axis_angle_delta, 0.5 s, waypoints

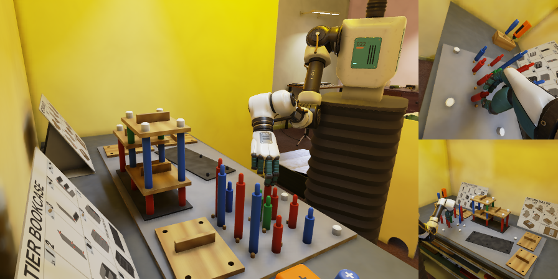R 566 -141 101, 0 0 -100, 83 55 0, 20, tips 15 30 124, 24 64 125, 6 65 125, -10 40 65, -21 39 59. Base. Camera 1281 143 450, -79 -54 -30, -57 82 1

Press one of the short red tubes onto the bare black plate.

position: -0.1 0.0 -0.6; rotation: -0.44 -0.90 -0.04 0.1; gripper: 0.6; thumb: 0.0 0.6 0.1; index: 0.0 -0.9 0.0; middle: 0.0 -0.9 0.1; ring: -0.1 0.0 0.0; little: 0.0 0.0 0.0
base: 0.0 0.0 0.0
